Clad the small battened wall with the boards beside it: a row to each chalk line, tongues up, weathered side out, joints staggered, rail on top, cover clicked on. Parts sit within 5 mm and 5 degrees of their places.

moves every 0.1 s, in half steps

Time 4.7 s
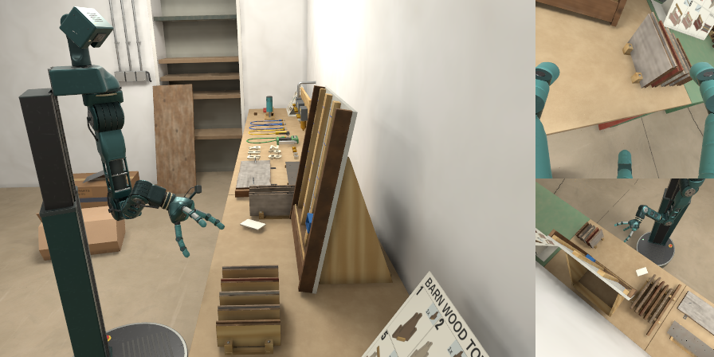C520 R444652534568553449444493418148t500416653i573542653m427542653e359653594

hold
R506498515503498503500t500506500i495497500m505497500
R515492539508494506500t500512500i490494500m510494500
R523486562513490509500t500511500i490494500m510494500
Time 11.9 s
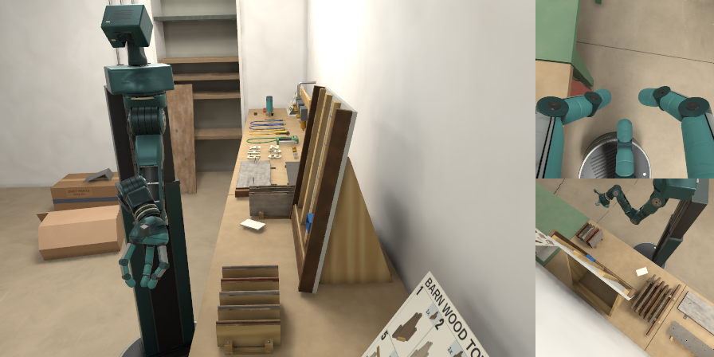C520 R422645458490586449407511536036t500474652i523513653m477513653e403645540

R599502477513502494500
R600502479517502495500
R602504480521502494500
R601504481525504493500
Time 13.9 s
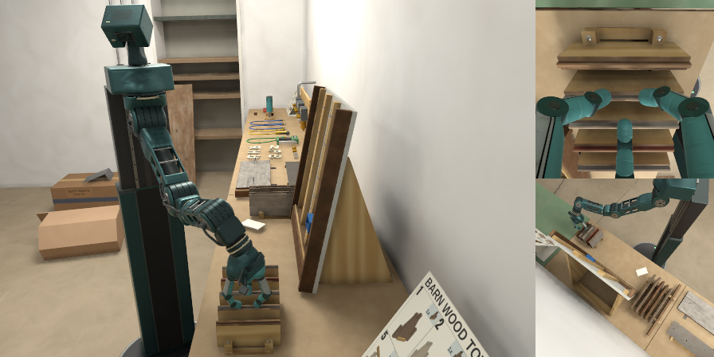C520 R483659458500598518413491549036t500474652i523513653m477513653e435612513

R499538498
R500538500
R500530500
R500522500
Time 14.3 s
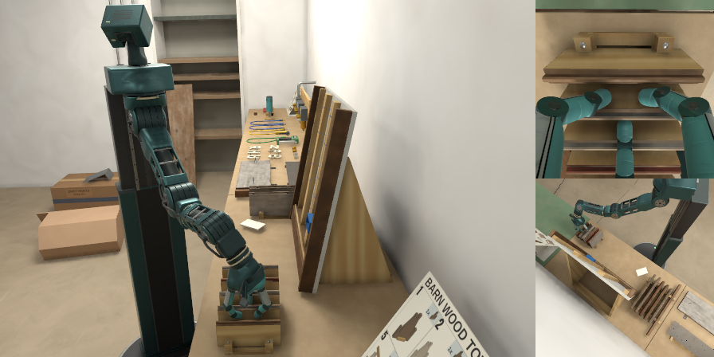C520 R483667458500598518413491549036t500474652i523513653m477513653e435613513

R500514500
hold
R500502500
hold
hold
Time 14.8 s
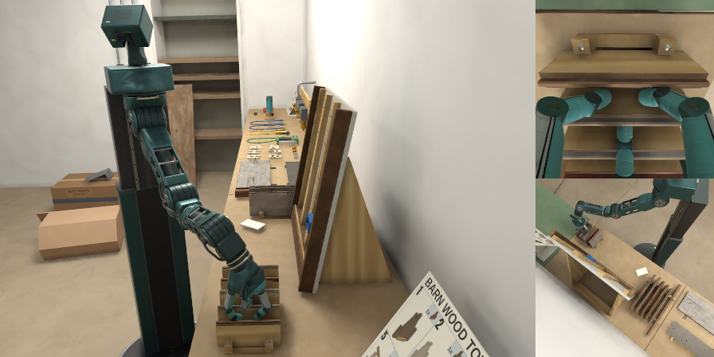C520 R483668458500598518413491549036t500474652i523513653m477513653e435613513

R500500500t500503500i497499500m509495500
Rm514492500
Rt500502500m515491499
Rm516491497
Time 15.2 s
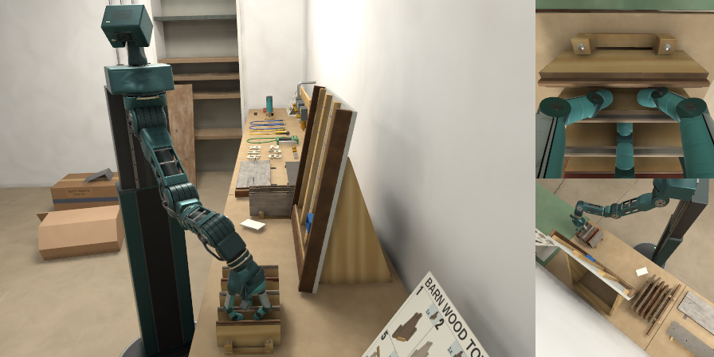C520 R483668458500598518413491549029t500476653i521512653m484509655e435613513

Rt500502499i498499499m518490494
Rt500503499i497498499m519489492
Rt500504499i496497499
Rt500505499i495497498
Rt500506499i494496498
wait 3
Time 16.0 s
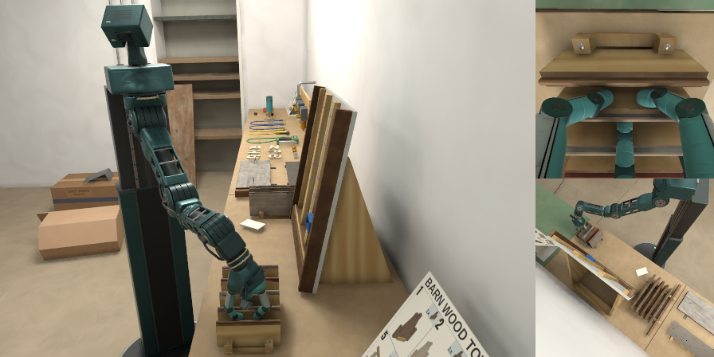C520 R483668458500598518413491549027t500476653i521512653m485509657e435613513

R499484498
R499460498
R499432498498500499500
R498412499495500497500
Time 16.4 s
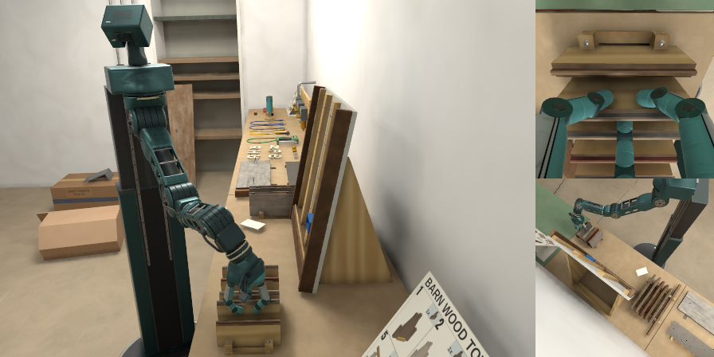C520 R483660458500599517413492549027t500476653i521512653m485509657e435613513

R492400500490496494500
R486396502484490494500
R484402517481484491500
R485412535480478489500
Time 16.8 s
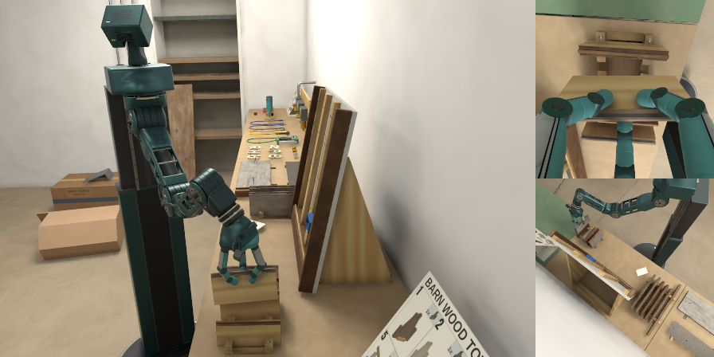C520 R481638458505600506410502543027t500476653i521512653m485509657e434614513

R493436552484472488500
R502458562489466489500
R510474568494464491500
R515484569495464491500
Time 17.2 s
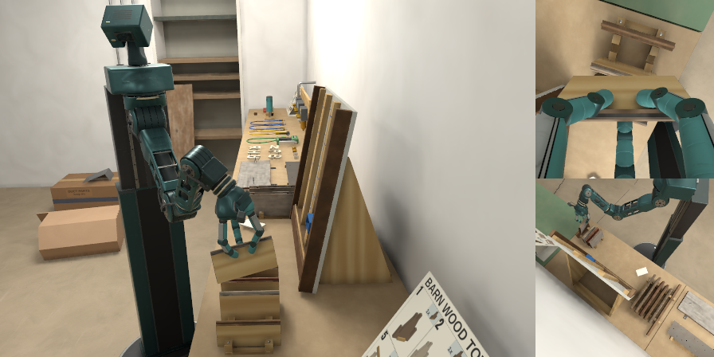C520 R481628471513599497403513521027t500476653i521512653m485509657e432619516

R519490569497464490500
R519494571495464491500
R522494573495464491500
R524492572494464491500
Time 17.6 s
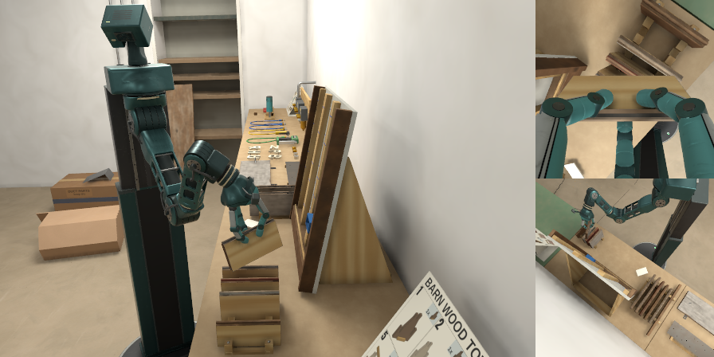C520 R485626486521598498402521494027t500476653i521512653m485509657e433624522

R526494572493466489500
R528498571491466490500
R529502569492466492500
R531506566492464492500
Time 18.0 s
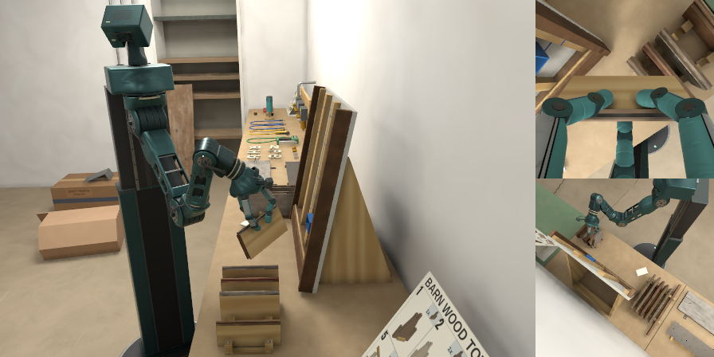C520 R491625501528596497409526467027t500476653i521512653m485509657e435628528

R534512563492464492500
R535516561490466492500
R536524555490466494500
R535532551490464494500
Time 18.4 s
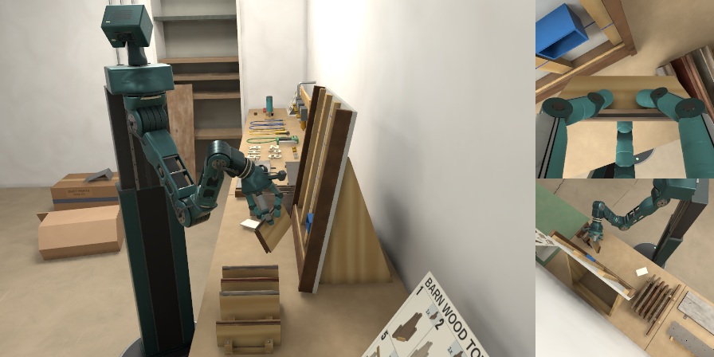C520 R499629515534594498422526443027t500476653i521512653m485509657e438631535

R533542545490464494500
R533548537490466494500
R529556531489466497500
R526558528489468497500
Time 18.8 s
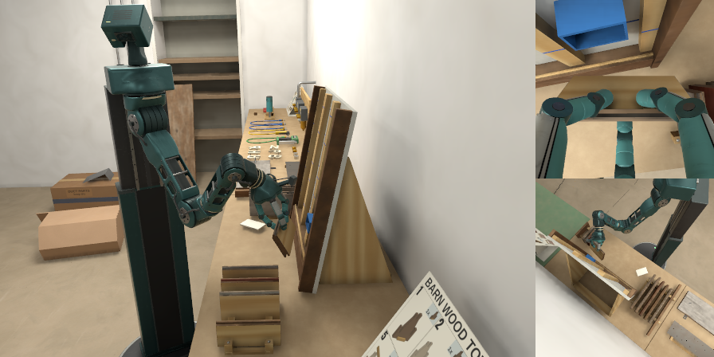C520 R506640523537593500441523422027t500476653i521512653m485509657e438635541

R521552525491474496500
R515540519493480496500
R507522511
hold
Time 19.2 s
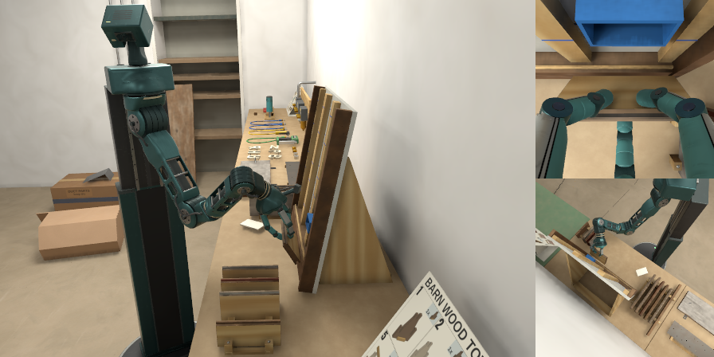C520 R510649527539592500454520413027t500476653i521512653m485509657e437637545

R500498500500500500500
hold
R498500501
R494502500499500496500
R492506500498500494500
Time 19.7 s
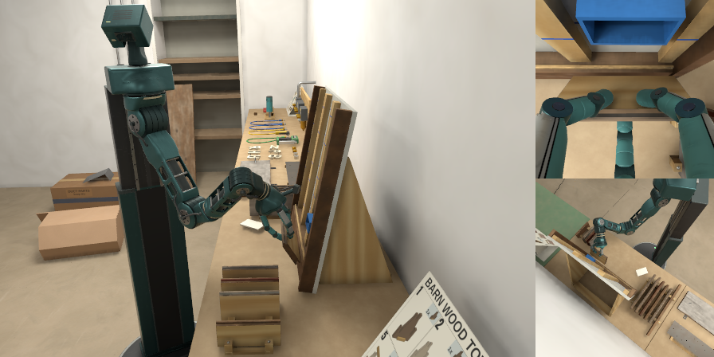C520 R509649527541591500455520413027t500476653i521512653m485509657e436638545

R509506502499500498500
R527504501499500504500
R534502497500500506500
R529504494500500506500
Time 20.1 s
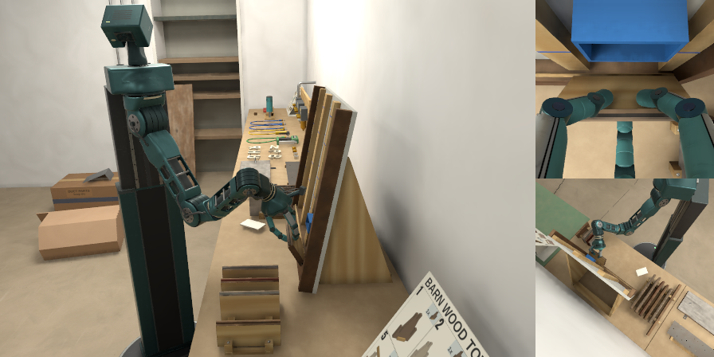C520 R515650527538593500454518413027t500476653i521512653m485509657e439636545

R519504493
R508502492
R500502494
R499504496
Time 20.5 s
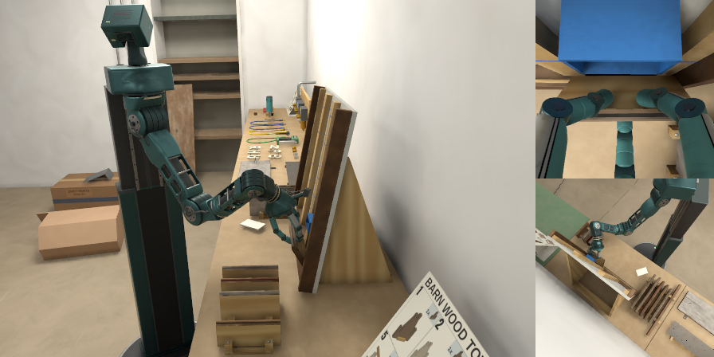C520 R516651526537593500454518413027t500476653i521512653m485509657e441634544

R499508498
R498510499
hold
R500504500
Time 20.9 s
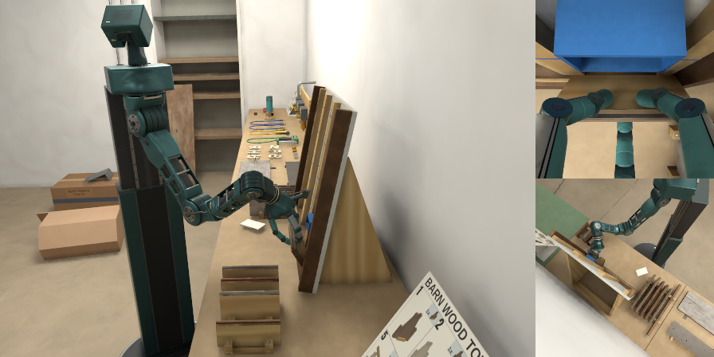C520 R516652526537593499454518413027t500476653i520512653m485509657e441635544

R502504499
hold
Rt500500499i500500499m514492493
R502502499502500499500t500500499i500500499m505497498
R504500499501500498500t500499500i501500500m499500500
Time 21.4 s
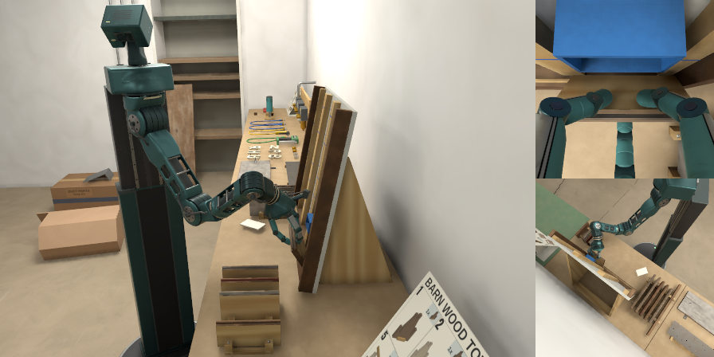C520 R516652526538593500454519413028t500475653i521512652m484509657e440635544

R506498500498500494500m499501500
R508494500497500490500t500498501i502501501m499501500
R509490502499500488500t500497500i502501500m499501499
R511486501501500487500t500495500i505503500m496502498
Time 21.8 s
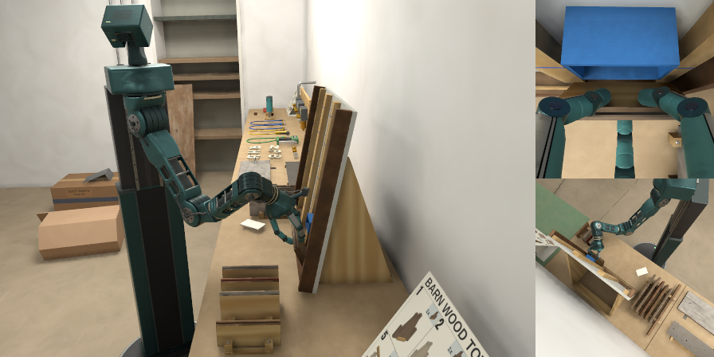C520 R518651526545590499456521413033t500473653i523513653m482511657e439636545

R513488501500498484500t500496499m494504496
R513490501500500477500t500499500m493504497
R509492502499500473500t500503500i500500499m496502498
R502492499499500473500t500504500i498499500m499500499
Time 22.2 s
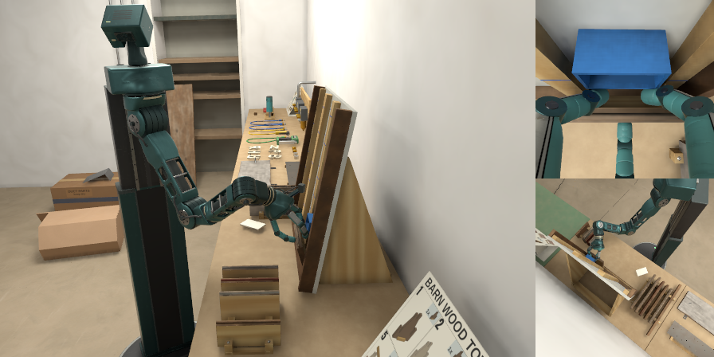C520 R521648526559581499460528413040t500472653i525514652m476514653e436639546

R498492501501500473500t500503499i498499500
R496496501501500473500
R496500501500500471500
R496498499499500465500i499499500m501499500
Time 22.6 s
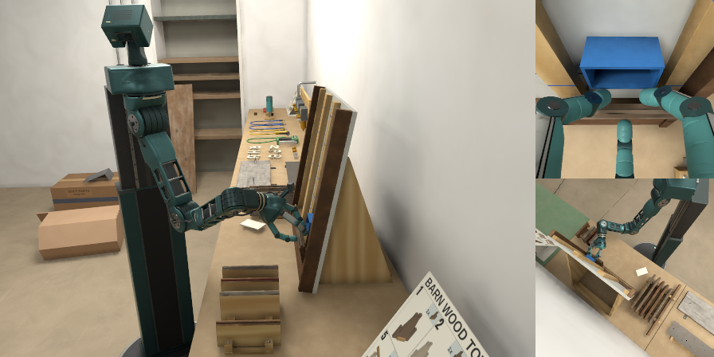C520 R521647526575566499467536413037t500474652i524514652m476514653e428643550

R498496499500500463500
R498496501500500463500
R502498499500500463500
R504502499500500463500
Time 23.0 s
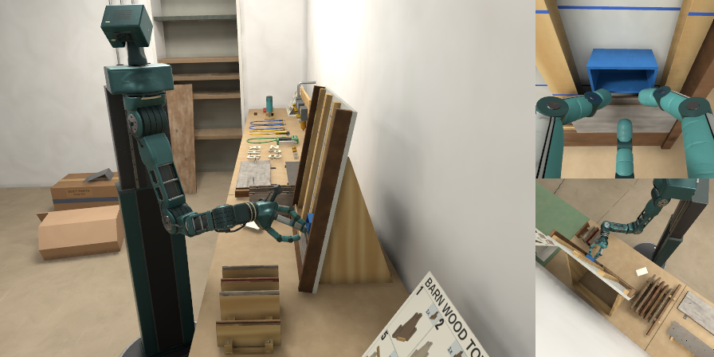C520 R521646526590543499478544413036t500474652i523513652m477513653e420647554

R504502501500500461500
R504502501500500463500
R502500499500500477500
hold
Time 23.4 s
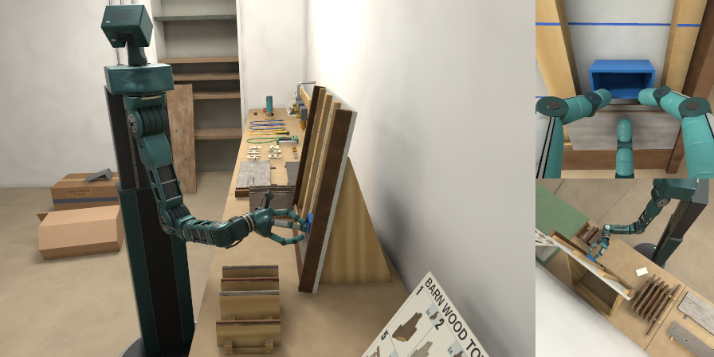C520 R522645526597523499488548413036t500474652i523513652m477513653e417649557

hold
hold
R475490501
R454478504499498502500
R452474523496494509500
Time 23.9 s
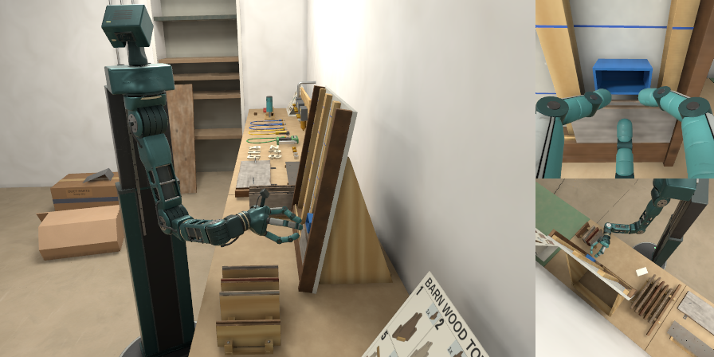C520 R517643526597523499488547413036t500474652i523513652m477513653e414650559

R465476545496490518500
R488484561494488524500
R507494573493486527500
R517498578491484527500
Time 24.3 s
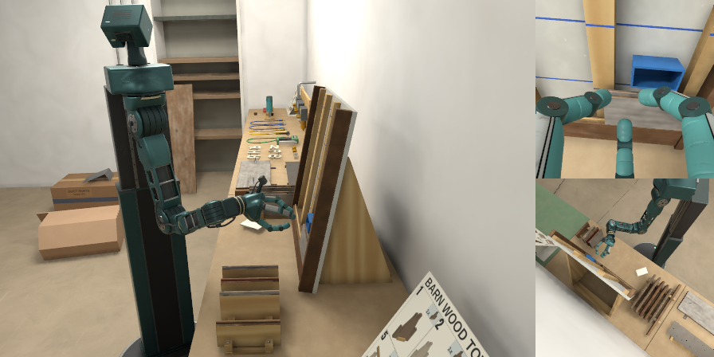C520 R513640539592539506488542410036t500474652i523513652m477513653e414650561

R519498578491484529500
R518496580493486529500
R518496580493486529500
R517498576493486527500
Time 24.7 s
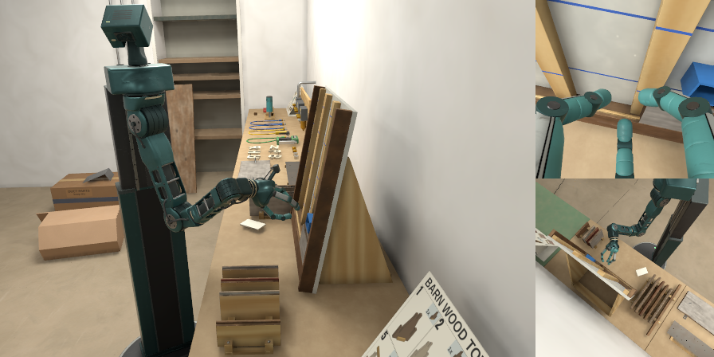C520 R517640556580559512490533406036t500474652i523513652m477513653e422648561

R514498565494488522500
R506500538
R501500512
hold
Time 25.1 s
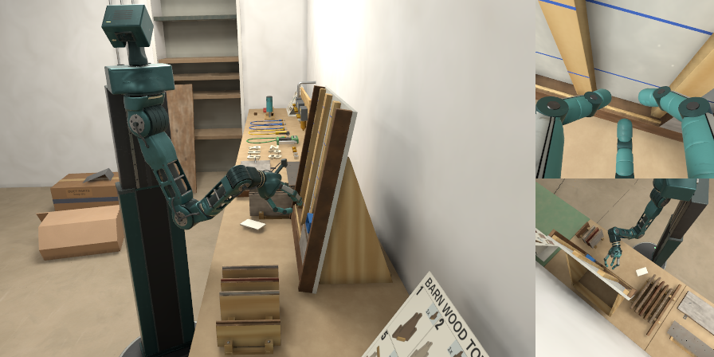C520 R518640566573567514491530405036t500474652i523513652m477513653e427647562

R499498498500500500500
hold
hold
hold
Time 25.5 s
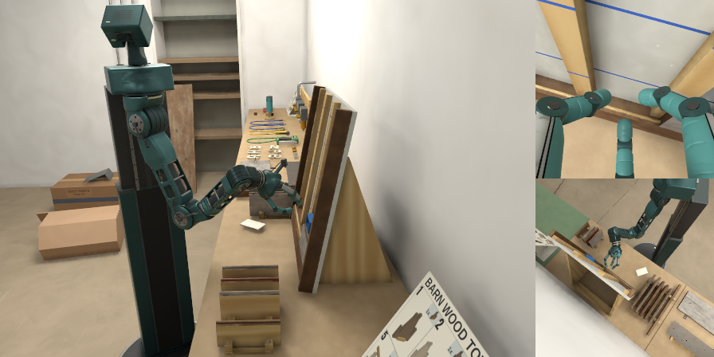C520 R518640565573567514491530405036t500474652i523513652m477513653e427647562

B493500500
B481500500
B467500499
B455500499
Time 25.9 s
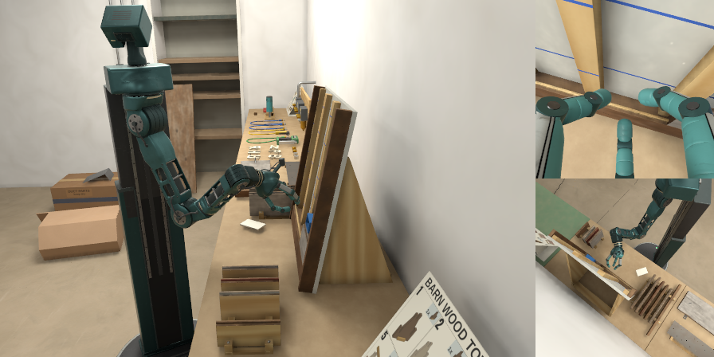C520 R516641571573567515491530405036t500474652i523513652m477513653e424647569

B446500498
B441500498
B439500498
B439500499
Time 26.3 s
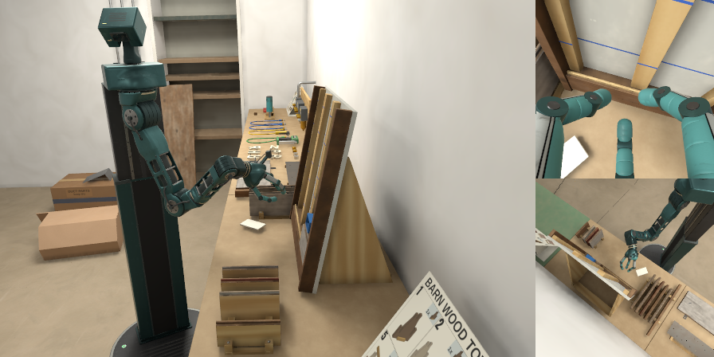C520 R504640594573567514491530405036t500474652i523513652m477513653e413647591

B443500499
B451500499
B461500499
B472500499
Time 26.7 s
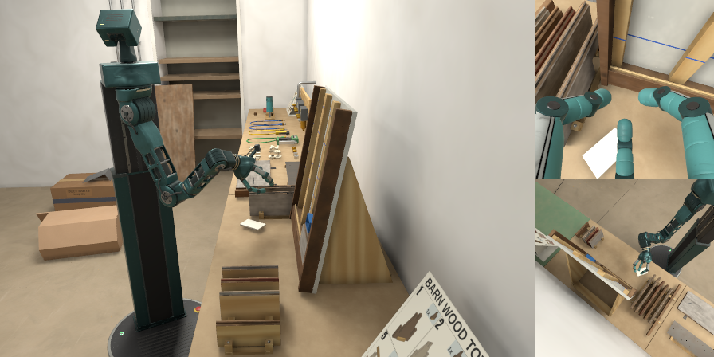C520 R494640614573567513491529405036t500474652i523513652m477513653e403647611

B486500500
hold
hold
hold
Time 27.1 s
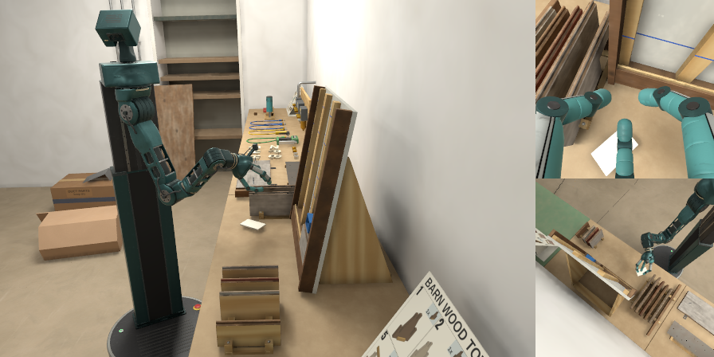C520 R493640616573567514491530405036t500474652i523513652m477513653e401647614

hold
hold
R510498530497496505500
R526498557495492512500
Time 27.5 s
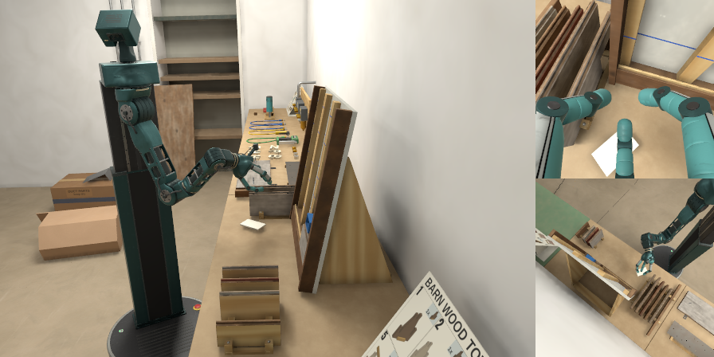C520 R494640619572568514491529405036t500474652i523513652m477513653e403646614

R536498579492490517500
R537500591491490519500
R538498600489490522500
R536498602490488525500
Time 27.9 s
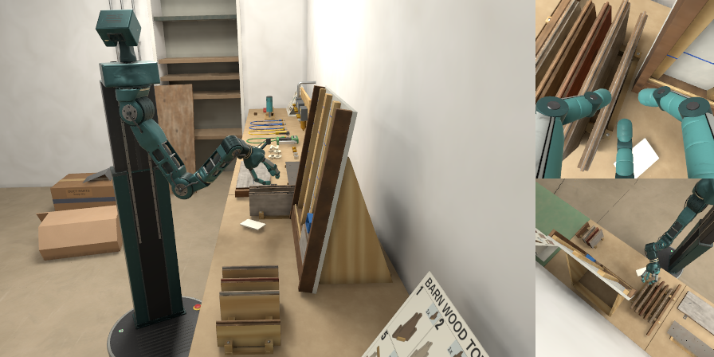C520 R501640638560579514495521402036t500474652i523513652m477513653e416641620

R533500597489490528500
R529506590488492530500
R524514579488494532500
R517520568489494534500
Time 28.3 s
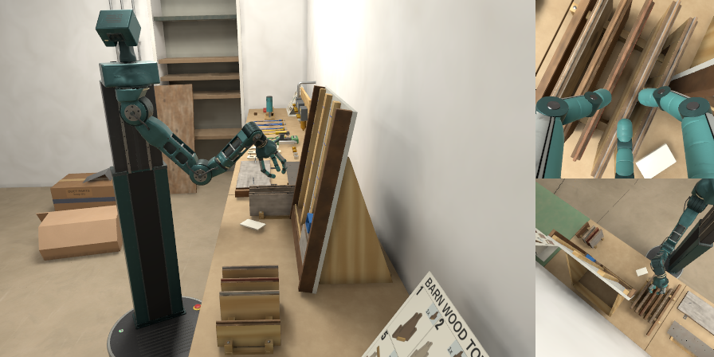C520 R507642657540591509497511401036t500474652i523513652m477513653e431630631

R512526559487494535500
R508530552486496533500
R503536543488498530500
R502538537489498530500
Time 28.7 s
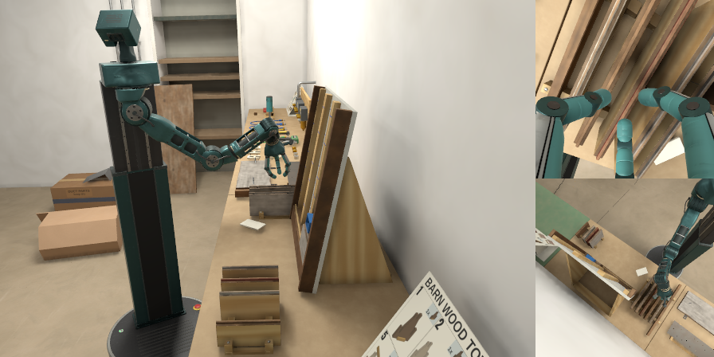C520 R509649669515599500499501400036t500474652i523513652m477513653e440619640

R499536527490498525500
R497528519493498519500
R496516509496500509500
R499506502499500502500
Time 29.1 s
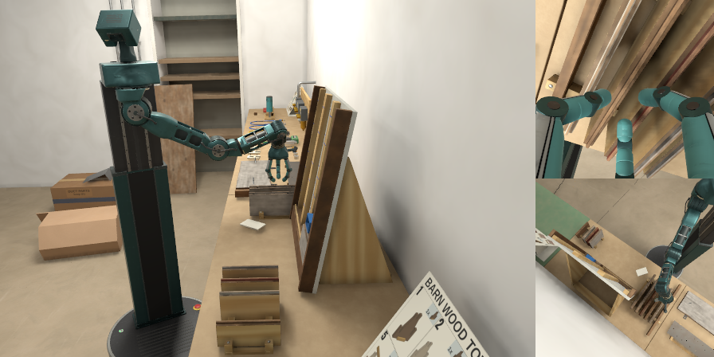C520 R508655673500600495500495400036t500474652i523513652m477513653e445611644

hold
hold
hold
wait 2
R499498498
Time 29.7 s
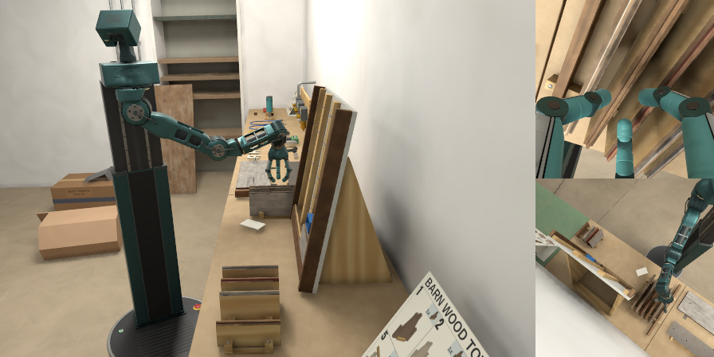C520 R508656673500600495500495400036t500474652i523513652m477513653e445611644

hold
R499500498
hold
hold
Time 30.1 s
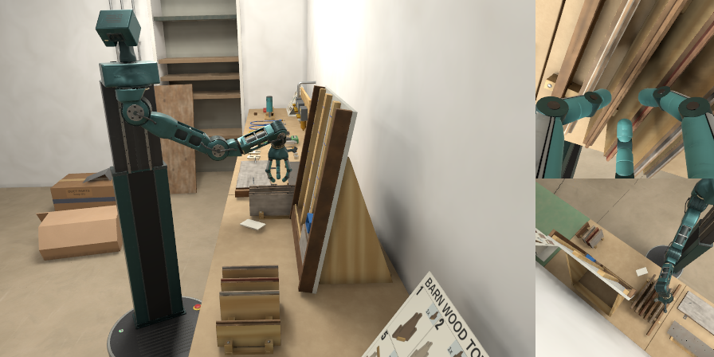C520 R508656673500600495500495400036t500474652i523513652m477513653e445611644

R497520497
R496538495
R497544497
R499538498
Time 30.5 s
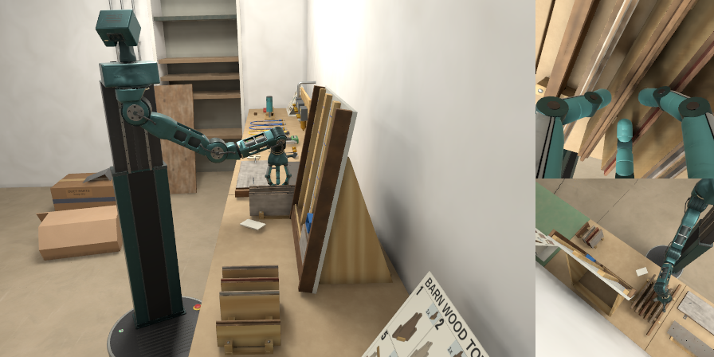C520 R507663672500600495500495400036t500474652i523513652m477513653e444613643

R500530500
R498522501
R499512502500500500500
R499506502
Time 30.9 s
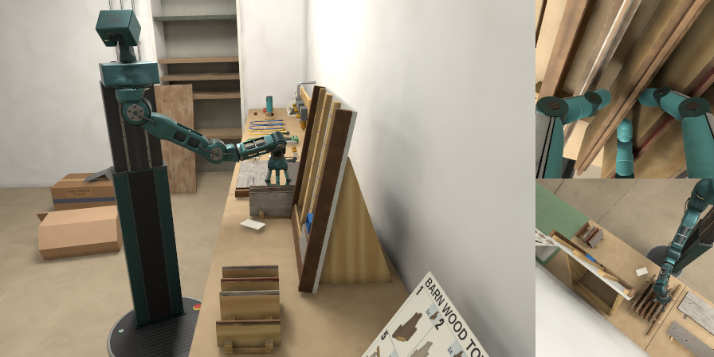C520 R507667672500600495500495400036t500474652i523513652m477513653e443614643

hold
hold
Rt500508500i499499500
R500500500t500519499
Rt500518499
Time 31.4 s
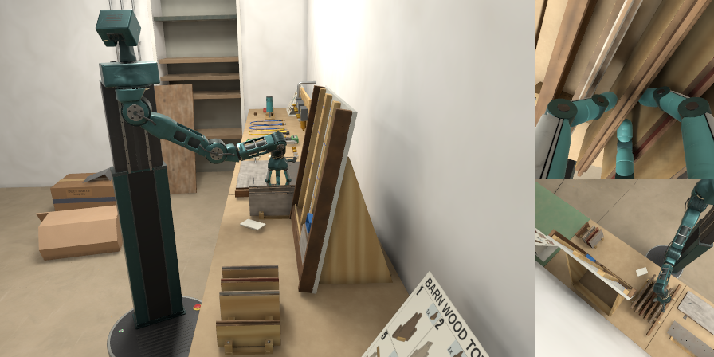C520 R507667672500600495500495400030t500483653i523513653m477513653e443614643

Rt500518497m501499499
Rt500526493i498499500m503498499
Rt500529489i496498499m504497498
Rt500534483i494497498m507496497
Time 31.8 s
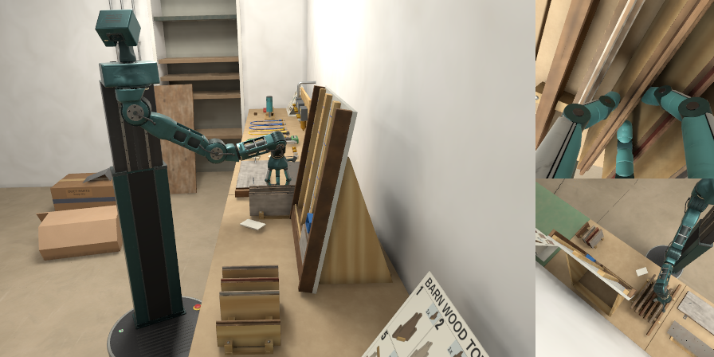C520 R507667673500600495500495400031t500486657i525514654m475514654e443614643

R501504496t500539473i491495497m509495496
Rt500539471i489494495m512493494
hold
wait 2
R501484496
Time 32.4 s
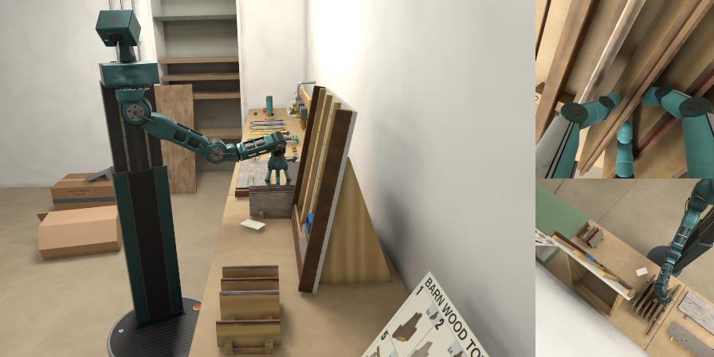C520 R507667673500600495500495400030t500486656i525514653m475514653e443614643

R501462496
R499434498500500500500
R496414499503500497500
R481402499511502489500t500510494i496498499m504498500
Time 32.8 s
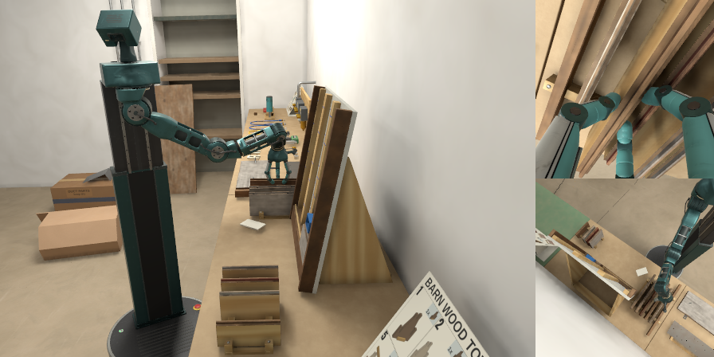C520 R507655673501600497500497400030t500486655i525514653m475514652e444612643

R462400498520504482500t500515490i494497498m506497500
R444414484524506481500t500521485i492495498m508495500
R433428468524508481500t500528480i490494497m510494499
R425444452522512482500t500534475i487493496m512493497
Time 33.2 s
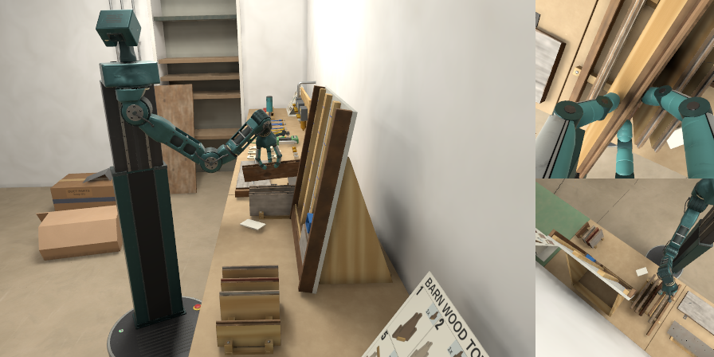C520 R497636670515598512496513401031t500485653i525514653m476514654e437623637

R420456441520516482500t500537474i485492495m513492495
R418468433521520484500
R419474431520522488500
R420480428518526491500
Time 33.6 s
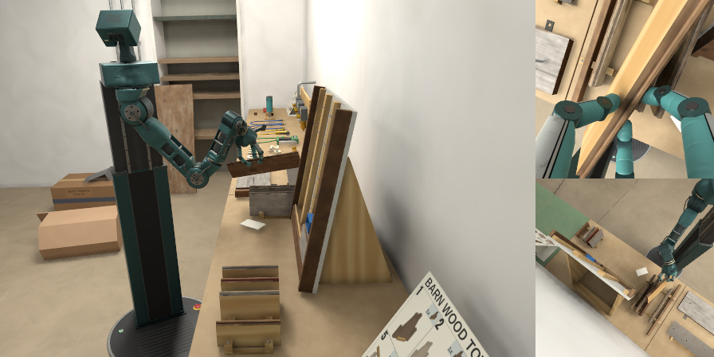C520 R480628657530593523485529405030t500486653i524514654m476514655e425635627

R426486425517530493500
R441490421514534498500
R458492416511534501500
R488498412506536507500
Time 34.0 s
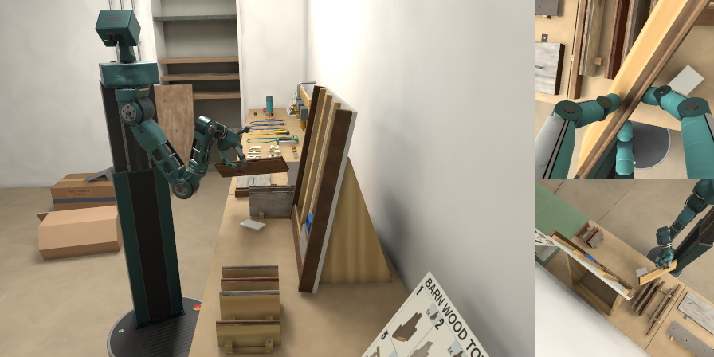C520 R467626640538589525465539415030t500486653i524514654m476514655e414642617

R518502406503536512500
R541506406502534514500
R552508409500532515500
R559512411500532515500
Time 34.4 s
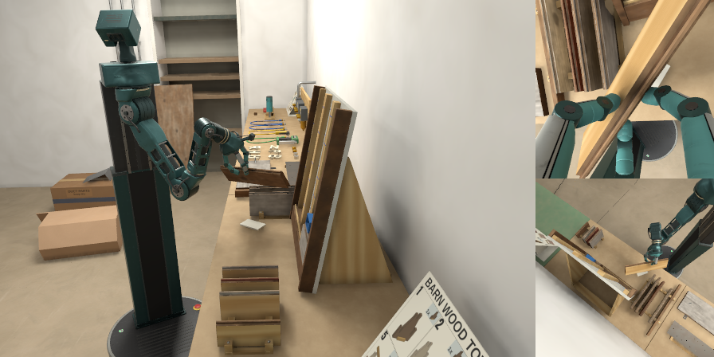C520 R474627620535592517441536428030t500486653i524514654m476514655e416639609

R564516416499534513500
R563522427499534511500
R562526438498536507500
R555528452499536502500
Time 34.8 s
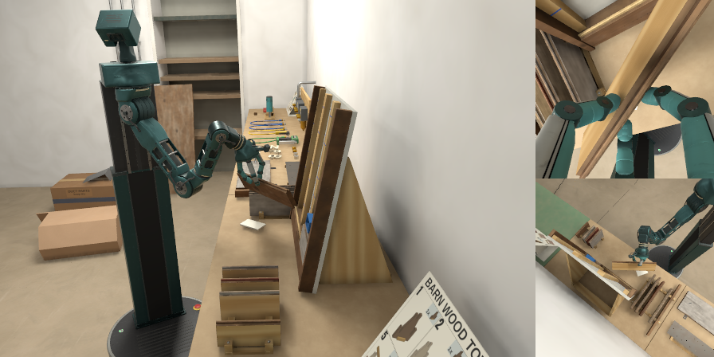C520 R487632603529595510421529446030t500486653i524514654m476514655e420635605

R548530464502536499500
R541530476503538495500
R535530484502538493500
R532528489503536489500
